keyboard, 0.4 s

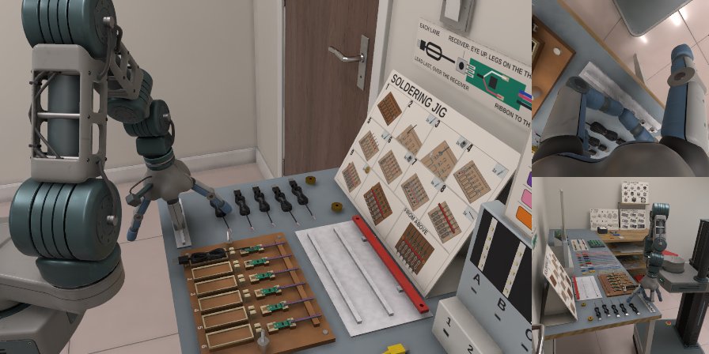R -199 649 843, 13 99 4, -27 0 96, 0, tips 0 -8 128, 108 0 151, 0 9 128, -107 0 151. Base. Camera 1459, -1 53 85, 100 2 0

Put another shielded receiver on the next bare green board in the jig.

> d29 r34 s31 k1 j1 thumb 0 2 -2 index -4 0 2 middle 0 -1 -1 ring 4 0 2
